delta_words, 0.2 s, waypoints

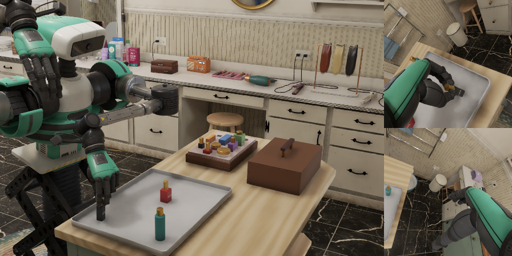R -332 262 1033, 0 100 0, 63 0 -77, 96, tips 15 -12 123, 21 106 124, 4 106 125, -13 107 122, -28 104 102. L -254 623 1177, 1 100 -1, -52 1 85, 8, tips 16 -36 124, 23 -59 124, 6 -60 125, -10 -40 64, -21 -39 57. Base. Camera 691, 0 32 95, 100 -1 0

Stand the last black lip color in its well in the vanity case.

R right 0 ccw 1 L right 1 up 7 close 8t501481493i499508497m499511495r500500495l501500498 B500500500
